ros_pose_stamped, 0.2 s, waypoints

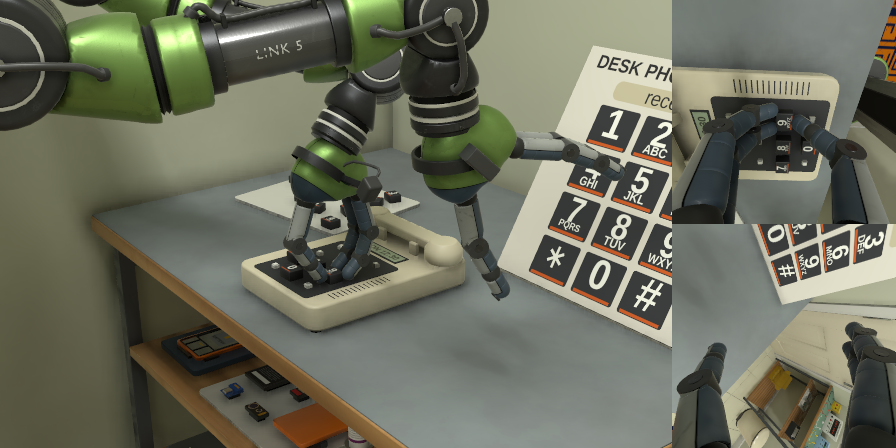R 533 -300 1012, 72 -12 -68, 67 -12 73, 126, tips 0 -75 146, 12 74 147, -12 74 147. L 421 -42 891, 0 0 -100, -99 -14 0, 14, tips 0 16 145, 12 -15 146, -12 -14 146. Base. Camera 23 -1002 1339, 36 86 -35, 92 -40 -3
right_pose: {position: {x: 0.5328, y: -0.2998, z: 1.0120}, orientation: {x: 0.703, y: 0.589, z: 0.258, w: 0.304}}
right_gripper: {position: 0.1261}
right_thumb: {thumb_x: 0.0000, thumb_y: -0.0749, thumb_z: 0.1456}
right_index: {index_x: 0.0115, index_y: 0.0737, index_z: 0.1467}
right_middle: {middle_x: -0.0115, middle_y: 0.0737, middle_z: 0.1467}
left_pose: {position: {x: 0.4207, y: -0.0418, z: 0.8914}, orientation: {x: 0.755, y: -0.656, z: 0.002, w: 0.001}}
left_gripper: {position: 0.0139}
left_thumb: {thumb_x: 0.0000, thumb_y: 0.0164, thumb_z: 0.1449}
left_index: {index_x: 0.0115, index_y: -0.0152, index_z: 0.1462}
left_middle: {middle_x: -0.0115, middle_y: -0.0140, middle_z: 0.1463}
base: {forward: 0.0000, left: 0.0000, turn_left: 0.000}

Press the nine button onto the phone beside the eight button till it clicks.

right_pose: {position: {x: 0.5340, y: -0.3003, z: 1.0114}, orientation: {x: 0.702, y: 0.587, z: 0.260, w: 0.309}}
right_thumb: {thumb_x: 0.0000, thumb_y: -0.0748, thumb_z: 0.1456}
right_index: {index_x: 0.0115, index_y: 0.0736, index_z: 0.1468}
right_middle: {middle_x: -0.0115, middle_y: 0.0736, middle_z: 0.1468}
left_pose: {position: {x: 0.4207, y: -0.0408, z: 0.8916}, orientation: {x: 0.756, y: -0.655, z: 0.000, w: 0.001}}
left_gripper: {position: 0.0002}
left_thumb: {thumb_x: 0.0000, thumb_y: 0.0161, thumb_z: 0.1448}
left_index: {index_x: 0.0115, index_y: -0.0146, index_z: 0.1462}
left_middle: {middle_x: -0.0115, middle_y: -0.0135, middle_z: 0.1462}
base: {forward: 0.0000, left: -0.0006, turn_left: 0.000}
